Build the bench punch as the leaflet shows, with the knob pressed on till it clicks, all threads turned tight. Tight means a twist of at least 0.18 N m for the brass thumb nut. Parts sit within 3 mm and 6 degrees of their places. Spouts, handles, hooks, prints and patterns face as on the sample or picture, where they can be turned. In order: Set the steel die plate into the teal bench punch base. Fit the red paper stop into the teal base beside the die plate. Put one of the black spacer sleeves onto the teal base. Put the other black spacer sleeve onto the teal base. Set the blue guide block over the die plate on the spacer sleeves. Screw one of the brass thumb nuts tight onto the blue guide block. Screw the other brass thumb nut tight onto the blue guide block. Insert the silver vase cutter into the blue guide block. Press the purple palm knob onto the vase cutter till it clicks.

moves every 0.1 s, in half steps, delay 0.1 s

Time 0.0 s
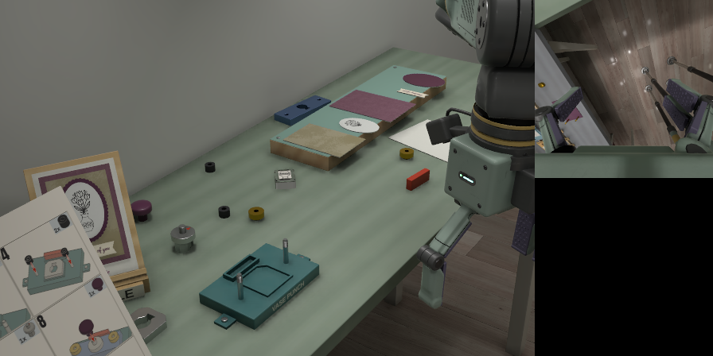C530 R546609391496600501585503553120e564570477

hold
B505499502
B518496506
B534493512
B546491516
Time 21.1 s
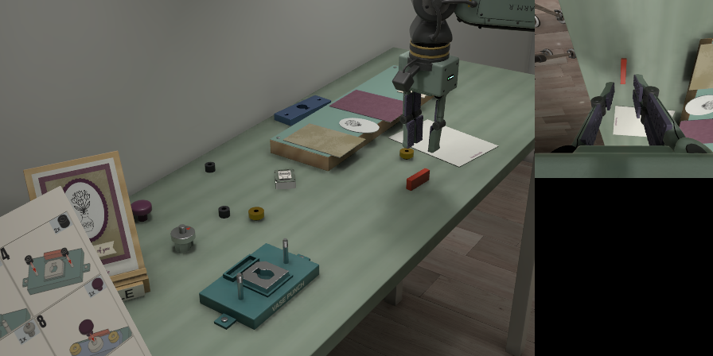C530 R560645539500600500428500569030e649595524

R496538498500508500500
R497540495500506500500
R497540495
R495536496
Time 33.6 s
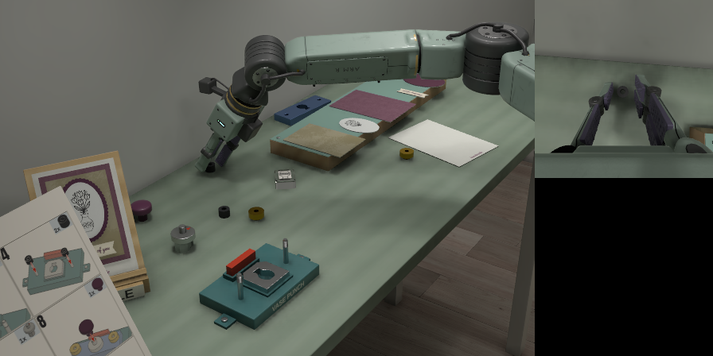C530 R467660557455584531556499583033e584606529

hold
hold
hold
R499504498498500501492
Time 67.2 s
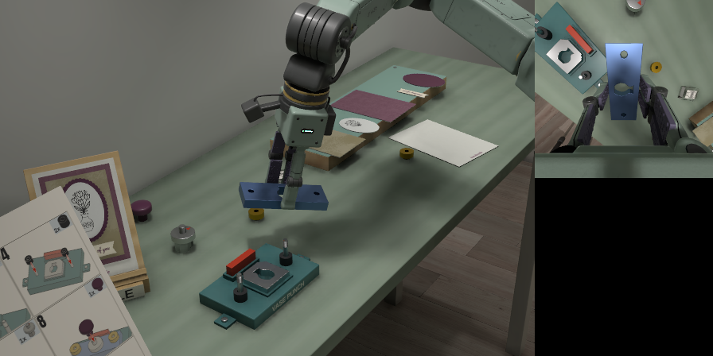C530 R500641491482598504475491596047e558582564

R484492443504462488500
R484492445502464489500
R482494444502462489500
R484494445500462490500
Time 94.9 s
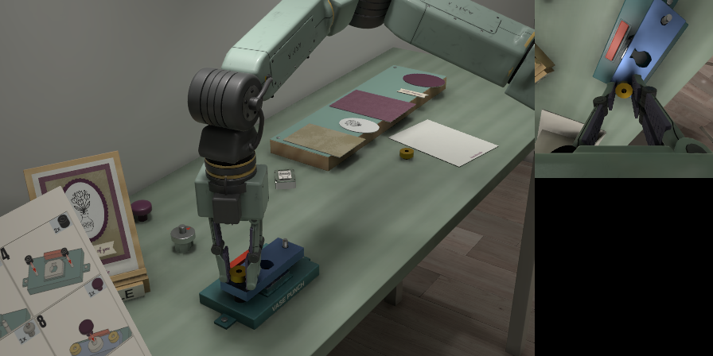C530 R484649454500600500599500484032e533577529

hold
R500500500500494500500
R500500500500472500500
R500500500500446500500
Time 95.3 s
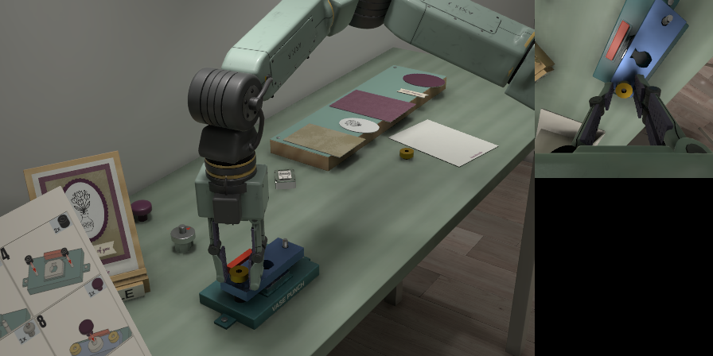C530 R484649454500600500599500488034e533577529

R500500500500420500500
R500500500500400500500
R500500500500390500500
R500502500500390500500
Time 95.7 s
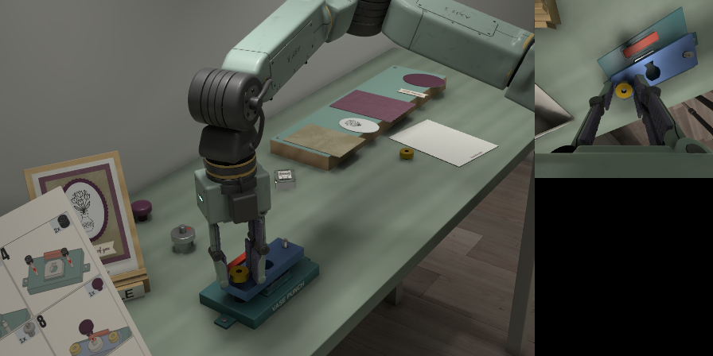C530 R484649454500600500583500555034e532581531

R500502500500390500500
R500500500500388500500e492528503
R500500500500386500500
R500500500500388500500
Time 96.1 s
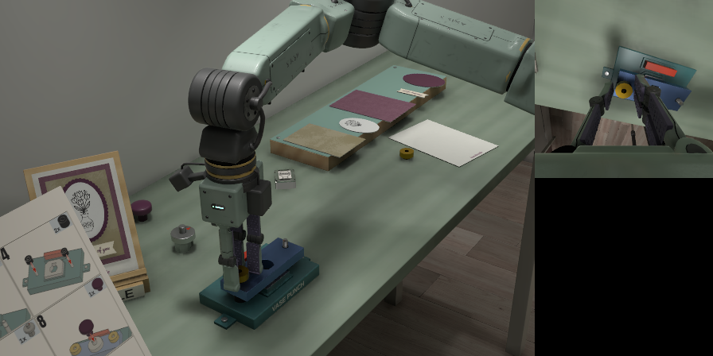C530 R484649454500600500520500598034e531587532

R500500500500388500500
R502500499500388500500
R500500500500386500500
R500500500500386500500
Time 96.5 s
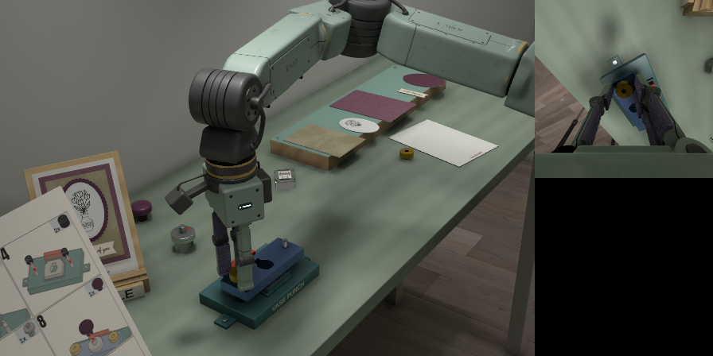C530 R484649454500600500443500582034e530591532

R500500500500388500500
R500500500500388500500
R500500500502388499500
R500502500502388499500
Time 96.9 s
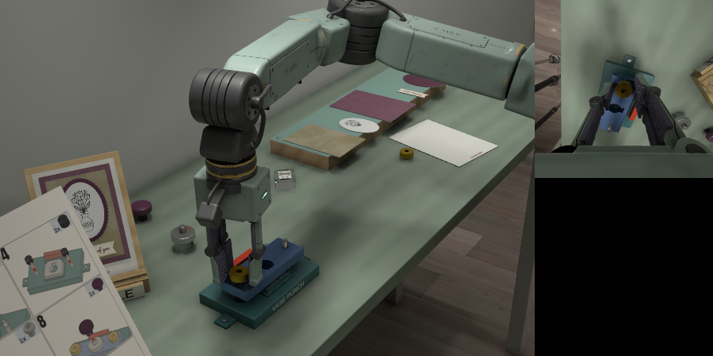C530 R484649455500600500401500517034e529594532

R500500500500390500500
R500500500500390500500
R500500500500390500500
R500500500500388500500
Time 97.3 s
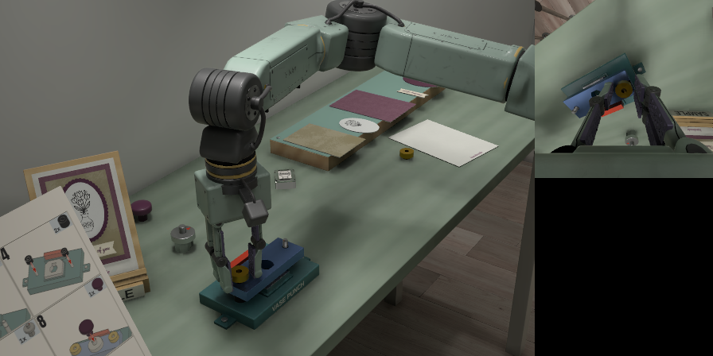C530 R484649454500600500418500442034e529596532

R500500500500388500500
R500500500500388500500e496518498
R500500500502386499500
R500500500502386499500
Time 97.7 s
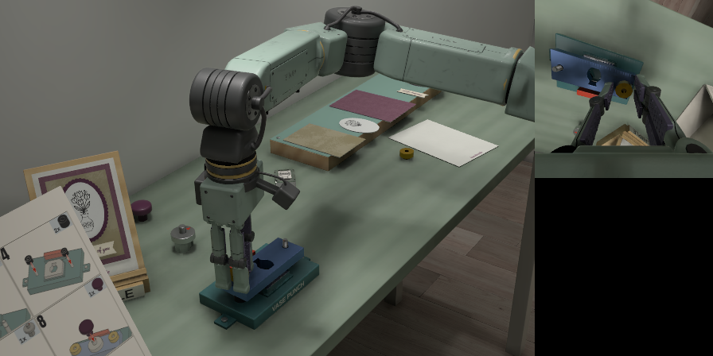C530 R484649454500600500484500401034e528600532

R500500500500386500500
R500500500499392498500
R500500500500408500500
R499500498500426500500
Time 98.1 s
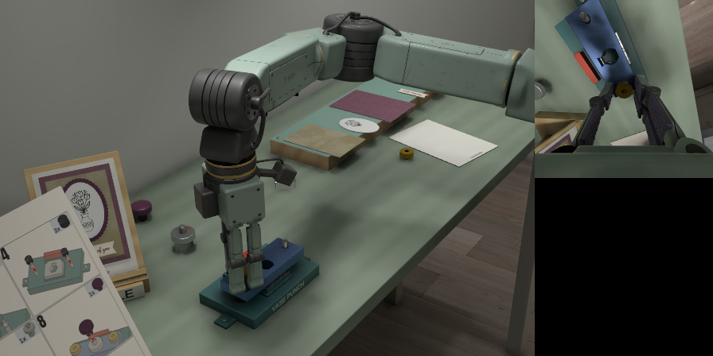C530 R484649455500600500550500413034e528601532

R500500500500458500500
R500500500500484500500
hold
R500500500500500500480
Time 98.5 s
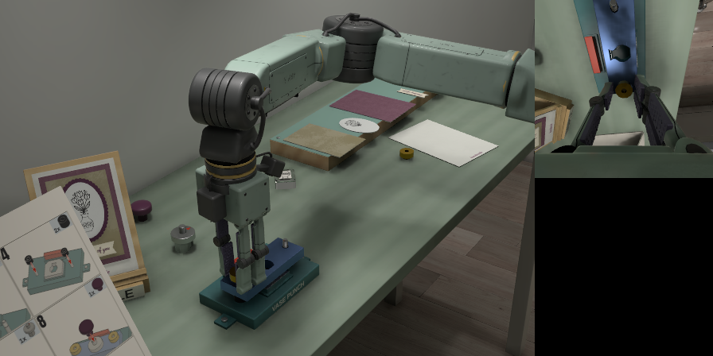C530 R484649454500600500571500430034e528601532

hold
hold
hold
hold
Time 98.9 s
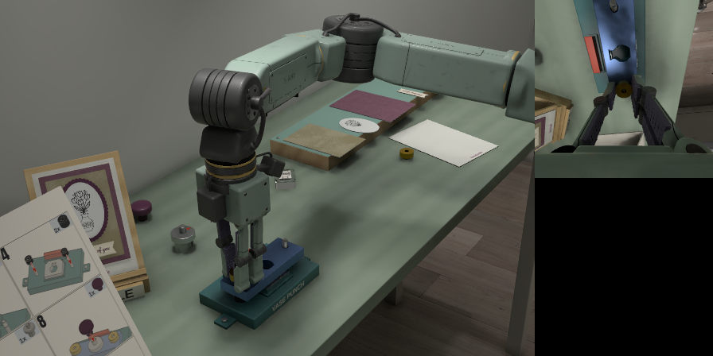C530 R484649454500600500571500430024e528601532

hold
hold
hold
R500500500500504500500
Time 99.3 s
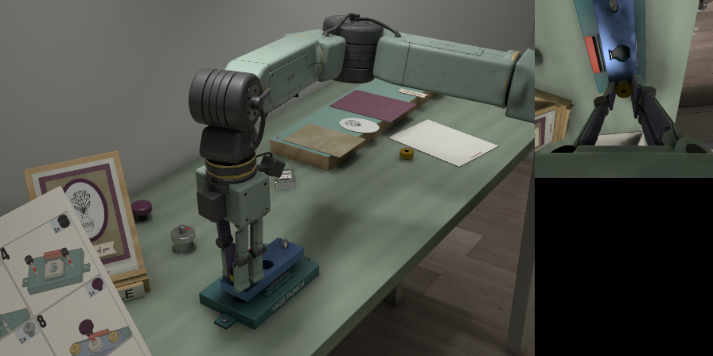C530 R484649454500600500571500430024e528601532

R500500500500528500500
R500500500500554500500
R500500500500582500500
R500500500500600500500e500498500
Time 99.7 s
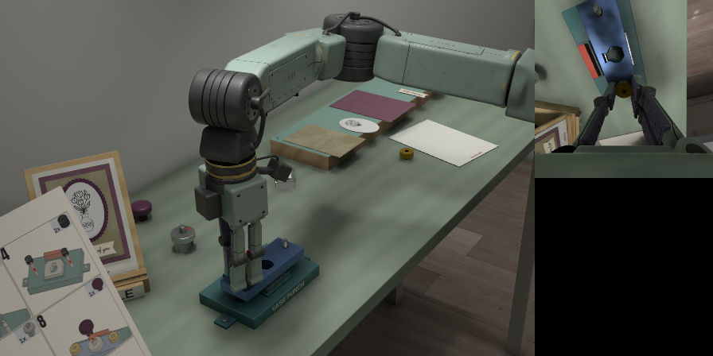C530 R484649454500600500551500414024e528601532

R500500500500610500500
R500500500500612500500
R500500500500614500500
R500500500500612500500
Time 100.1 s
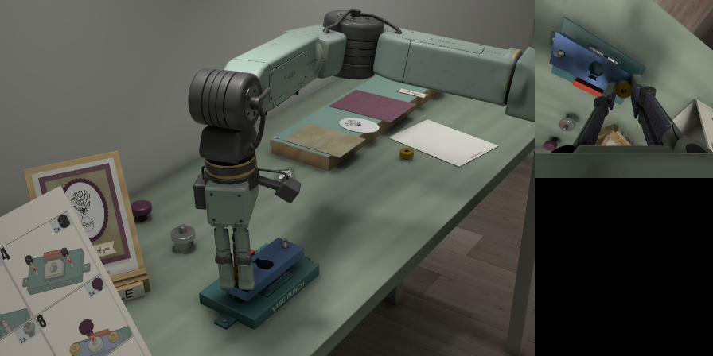C530 R484649454500600500466500406024e528599532

R500500500500612500500
R500500500500612500500
R500500500500612500500
R500500500501612502500e500490497
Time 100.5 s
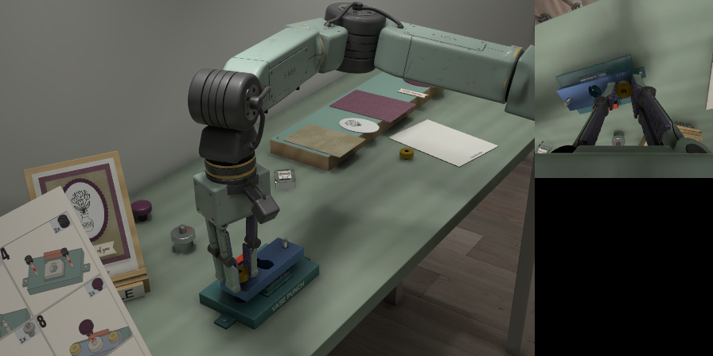C530 R484649454500600500409500458024e529596532

R500500500501612502500
R500500500500612500500
R500500500500614500500
R500500500500612500500
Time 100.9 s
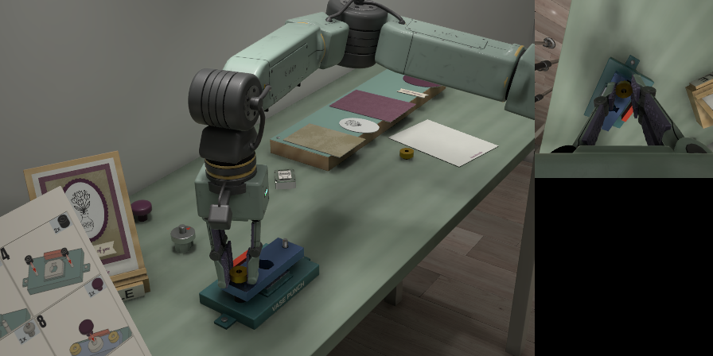C530 R484649454500600500407500536024e529594532

R500500500500610500500
R500500500500612500500
R500500500500612500500
R500500500501614502500
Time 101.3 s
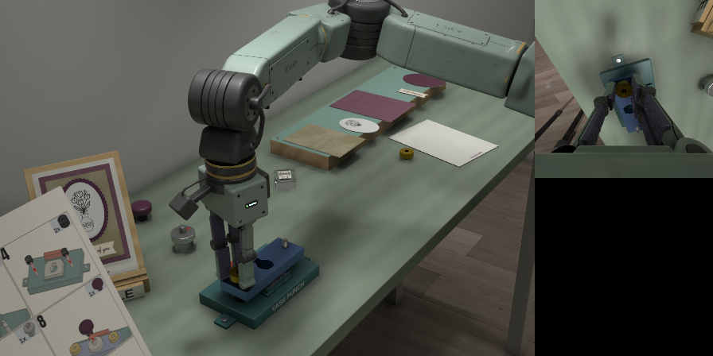C530 R484649454500600500460500592024e530590532

R500500500501612502500e502484496
R500500500500614500500
R500500500500612500500
R500500500500614500500
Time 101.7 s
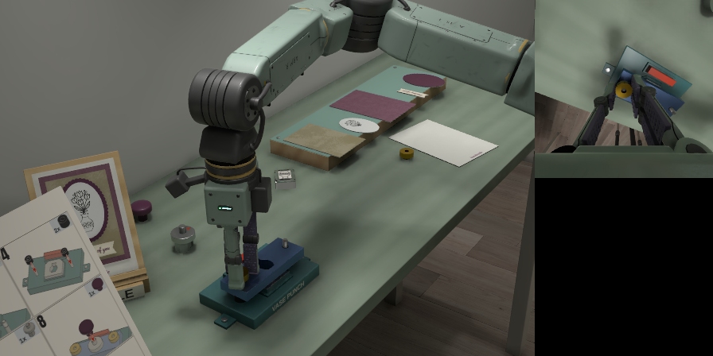C530 R484649454500600500538500592024e531586532

R500500500500612500500
R500500500500610500500
R500500500500612500500
R500500500500610500500
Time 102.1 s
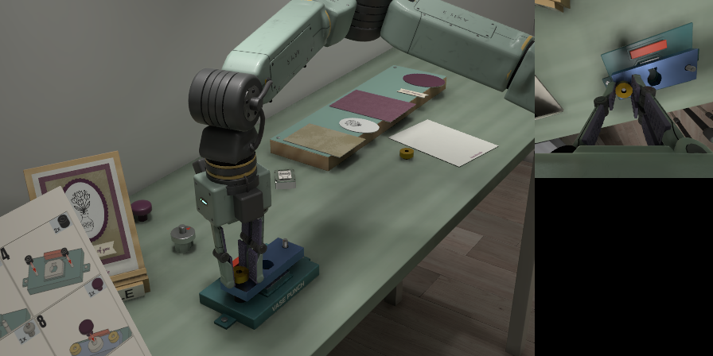C530 R484649454500600500588500547024e532582531

R500500500500596500500
R500500500502572499500e503486493
R500500500502544499500
hold
